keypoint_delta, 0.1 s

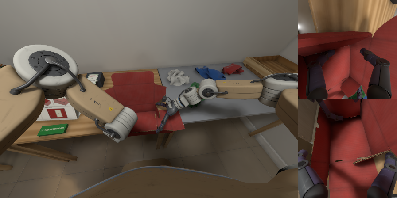R 34 515 284, -73 67 -11, 2 19 98, 126, tips 0 -101 126, 0 102 129. L -139 517 280, -11 78 62, -14 -63 77, 67, tips 0 42 146, 0 -41 146. Base. Head -7 51. Camera 1374, 0 78 63, 100 0 0

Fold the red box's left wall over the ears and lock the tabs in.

R493504497505512504503498506t500512510i500487508 L500501500499496503501502496t500500500i500500500 B500500500
